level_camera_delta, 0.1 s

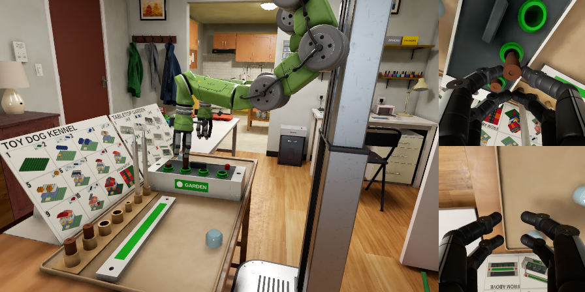R -64 326 1254, 0 100 0, -25 0 -97, 24, tips 18 -20 146, 18 20 147, -18 20 147, -18 -20 146. L -134 303 892, -9 100 -3, 27 0 -96, 18, tips 19 17 146, 18 -17 146, -18 -6 143, -18 7 143. Base. Camera 453, 1 29 96, 100 -3 0

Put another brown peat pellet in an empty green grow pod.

R500500500500500500501t500501500i500500500m500500500r500500500 L500521500500500500485t500491497i500513496m500503498r500497499 B500500500
